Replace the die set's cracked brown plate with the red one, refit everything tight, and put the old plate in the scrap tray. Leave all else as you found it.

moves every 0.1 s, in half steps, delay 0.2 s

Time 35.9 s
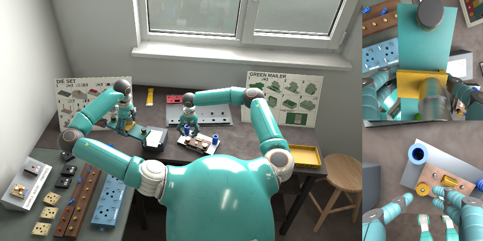C544 R506783519499600501600501500032t500475646i512524646m488524646e574704495 L434747495499600500546501589065t500541645i512459646m488459646e395701433

R501506498
R500514500498504499500
R501522503498506499500
R501528503500508500500
R502528501500506500500
R501524498
R500514500
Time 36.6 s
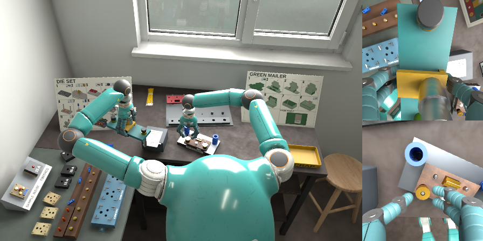C544 R506788520500600500600500495032t500475646i512524646m488524646e573708496 L434747495499600500546501589065t500541645i512459646m488459646e395701433

R500506500
hold
hold
Rt500504500i500497500m500497500
R501500498500498500500t500505500i500496500m500496500
R501500498500492500500t500505500i500496500m500496500
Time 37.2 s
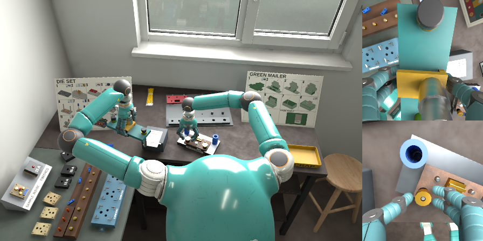C544 R506791520500600500600500495032t500475646i512524646m488524646e573709496 L434747495499600500546501589065t500541645i512459646m488459646e395701433

R501500498500482500500t500505500i500496500m500496500
R503498499500452500500t500502500i500496500m500496500
R503498497500420500500t500499500i500496500m500496500e504506502
R503500497500398500500i500496500m500501500
R502500496499390502500t500501499i500496500
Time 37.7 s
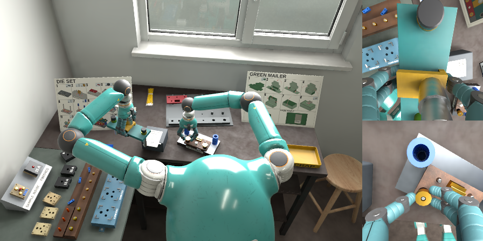C544 R506791520500600500598500520022t500480646i512518646m488519646e573710496 L434747495499600500546501589065t500541645i512459646m488459646e395701433

R503498499499386502500t500506498i500498499m500497499e508508501
R503498499500386500500t500512496i500494498m500492498
R503498499502386501500t500517494i500490496m500487496
R503498499500388500500t500517493i500489495e509506499
R504498500500388500500m500488496
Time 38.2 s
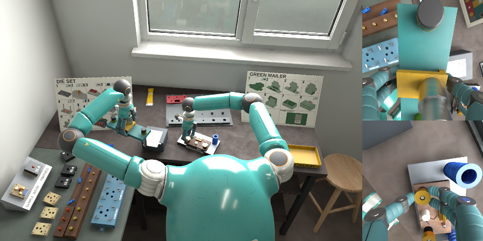C544 R506791519500600500524500597018t500481645i512516646m488517646e575713497 L434747495499600500546501589065t500541645i512459646m488459646e395701433

R504498500500386500500i500489496e502504501
R504498500499386502500t500516494
R504498502499388502500i500488496
R504498502500388500500e502506501
R504498502500388500500
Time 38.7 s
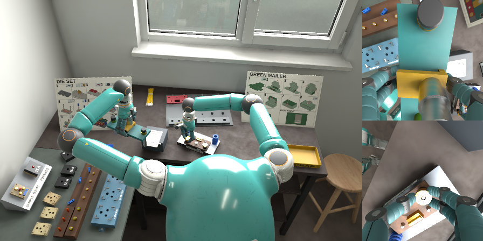C544 R506791519499600500436500577017t500482645i512516646m488517646e576715497 L434747495499600500546501589065t500541645i512459646m488459646e395701433

R504498502500386500500
R504498502500386500500e500502500
R502498501500388500500
R501498503500386500500
R501498503500386500500e500504500
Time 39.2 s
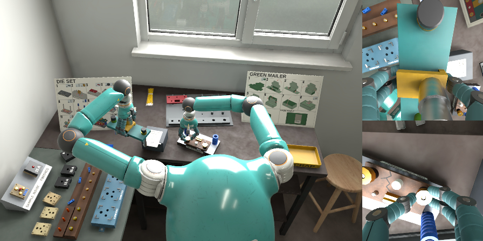C544 R506791520500600500401499484017t500482645i512516646m488517646e576717497 L434747495499600500546501589065t500541645i512459646m488459646e395701433

R502498501502388501500
R502498501502386501500
R502498501500386500500e498500499
R500498500500388500500
R500498500500388500500
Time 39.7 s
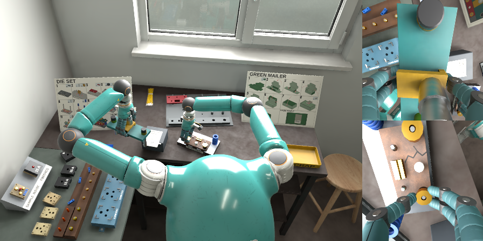C544 R506791520499600500464500407017t500482645i512516646m488517646e576718497 L434747495499600500546501589065t500541645i512459646m488459646e395701433

R502498501500388500500
R502498501502386501500t500512495i500488495e500500500
R501498498501388503500t500514495i500487495m500486495
R503498499499394502500
R502498501500432500500m500487495
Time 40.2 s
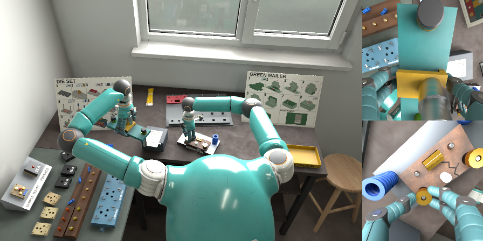C544 R506791520500600500562500422017t500482645i512516646m488517646e576720497 L434747495499600500546501589065t500541645i512459646m488459646e395701432

R502498501502474501500t500515494i500488495
hold
hold
R502498501501504498500t500512496i500491497m500491497
R502498501501512498500t500504499i500497499m500497499e496492500
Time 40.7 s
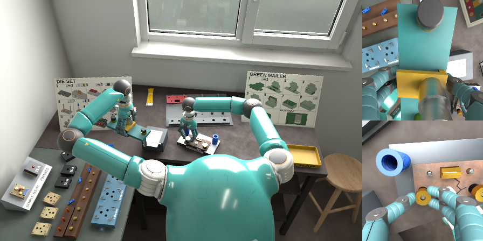C544 R506791519499600500589501454017t500481646i512515646m488516646e576720497 L434747495499600500546501589065t500541645i512459646m488459646e395701433

R504498502500550500500t500499500i500501500m500501500
R504498502500590500500t500498500i500502500m500502500
R502500501500608500500t500497500i500504500m500503500e500492500
R503500499500612500500t500496500i500505500m500503500
R503498499500612500500 L501490498
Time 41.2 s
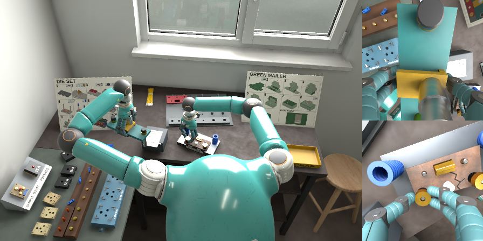C544 R506791520500600500559500420022t500479646i512517646m488519647e576719497 L434747495499600500546501589065t500541645i512459646m488459646e395701433

R503498497501612498500e500494500
R503500497501610498500
R502498496500612500500t500500499i500501500e500492500
R502498496500612500500i500502500m500501499
R501498498500612500500m500501500
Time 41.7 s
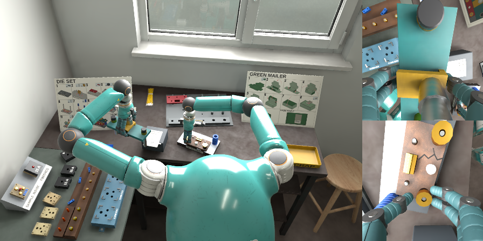C544 R507791520500600500462500408029t500475646i512521646m488522647e577718497 L434747495499600500546501589065t500541645i512459646m488459646e395701433

R502500496500612500500e498492499
R502500496500612500500
R501498498500610500500
R501502498500612500500e500494500
R499498497501612498500
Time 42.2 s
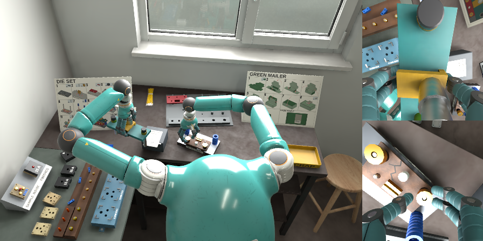C544 R507791519499600500401499486030t500475645i512523646m488523647e577717497 L434747495499600500546501589065t500541645i512459646m488459646e395701433

R499498497500612500500
R499498497500612500500e494490499
R501500498500614500500
R498498499500612500500
R498500499500612500500e494494499
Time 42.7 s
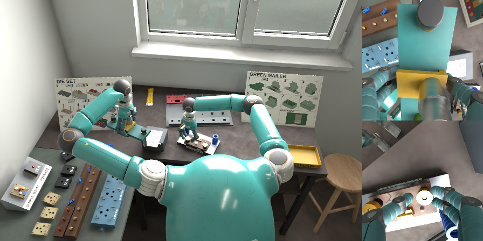C544 R506791519500600500437500577030t500475645i512523646m488523647e576714497 L434747495499600500546501589065t500541645i512459646m488459646e395701433

R498500499500614500500
R498498499501612498500e494490498
R500498500501610498500
R499498502500612500500e494486498
R500500500500612500500
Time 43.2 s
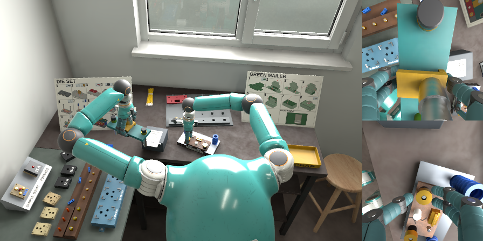C544 R506790519500600500534500594030t500475645i512523646m488523647e574712497 L434747495499600500546501589065t500541645i512459646m488459646e395701433

R499498502500612500500
R502500501500612500500e496488498
R502500501501604498500
R502498501501566498500
R500498500500524500500
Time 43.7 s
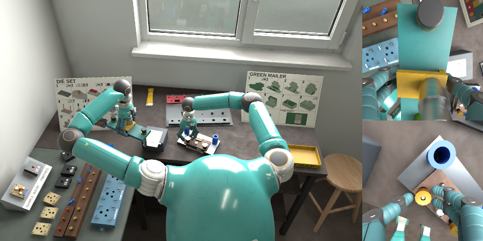C544 R506791520500600500598501519030t500475645i512523646m488523647e573709496 L434747495499600500546501589065t500541645i512459646m488459646e395701433

hold
R501500498
Rt500503500i500497500m500496500
Rt500504500i500496500m500495500
R503500499502498501500t500504500m500495500
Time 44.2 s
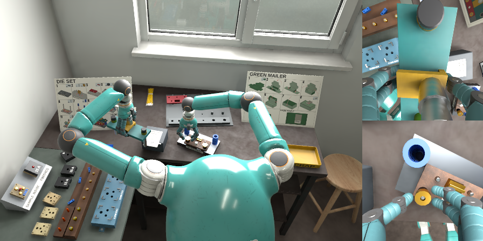C544 R506791520500600499600500499029t500476645i512522646m488522647e573709496 L434747495499600500546501589065t500541645i512459646m488459646e395701433

R503500499502492501500t500504500i500496500m500495500
R501498498500482500500t500499500i500496500m500495500
R501500498500452500500t500499500i500496500m500499500
R499500497500420500500i500496500e502506501
R501498498500400500500t500501500i500501500m500498499
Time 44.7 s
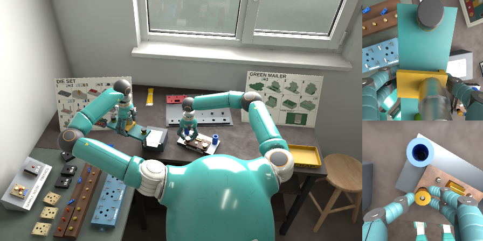C544 R506791519500600500597500525022t500478645i512516646m488517647e573710496 L434747495499600500546501589065t500541645i512459646m488459646e395701433

R499498497500390500500t500507498i500496499m500493498
R502498496499388502500t500512496i500491497m500489497e504508502
R502500496499388502500t500516494i500486495m500487496
R501498498500386500500t500512496i500488496m500491497
R500498496500388500500t500509497i500490496m500493497e502508501
